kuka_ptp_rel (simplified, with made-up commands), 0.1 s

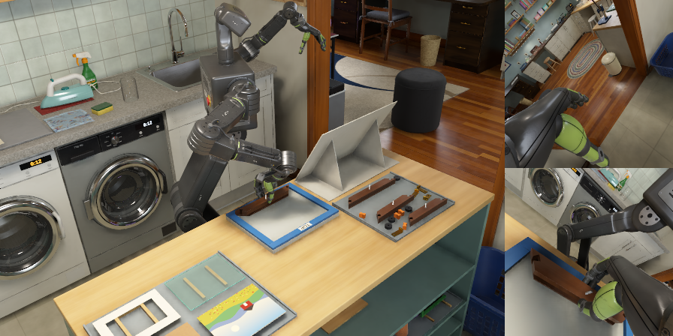R joints 86 132 -118 128 108 -84 -125, 47 -392 46, 0 4 -100, -40 92 4, 25, tips 15 26 124, 23 66 125, 6 66 125, -10 43 55, -22 41 51. L joints 73 56 -34 101 64 -102 28, 507 338 331, 0 0 -100, -100 0 0, 96, tips 15 12 123, 21 -106 124, 4 -106 125, -13 -107 122, -28 -104 102. Torso joints 466. Base. Camera -333 -1862 1061, 19 84 -50, 96 -26 -6

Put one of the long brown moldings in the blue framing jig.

R: GRIP(24.2)
R: SET_thumb({thumb_x 0.0, thumb_y -5.2, thumb_z 1.1})
R: SET_index({index_x 0.1, index_y 3.1, index_z 1.1})
R: SET_middle({middle_x 0.0, middle_y 3.0, middle_z 1.0})
